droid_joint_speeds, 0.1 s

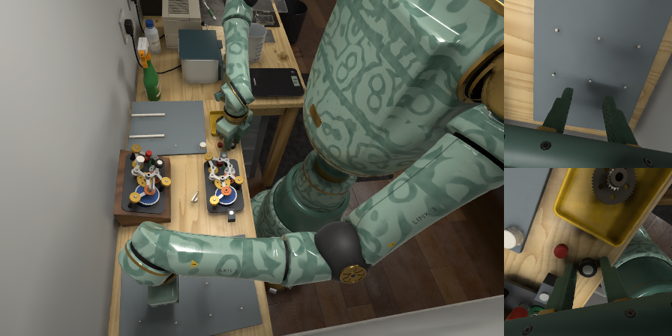R joints 52 34 -102 102 67 -78 -23, 301 -137 17, 2 1 -100, -80 -61 -2, 32. L joints 37 16 -23 66 64 -116 48, 516 260 98, 0 0 -100, 8 100 0, 40. Torso joints 462. Base. Camera 449 394 731, -22 -50 -84, -97 23 12

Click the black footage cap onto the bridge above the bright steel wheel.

[0.00, 0.00, 0.00, 0.00, 0.00, 0.00, 0.00, 0.89, 0.00, 0.00, 0.00, 0.00, 0.00, 0.00, 0.00, 0.63, 0.000, 0.000, 0.000, 0.00]
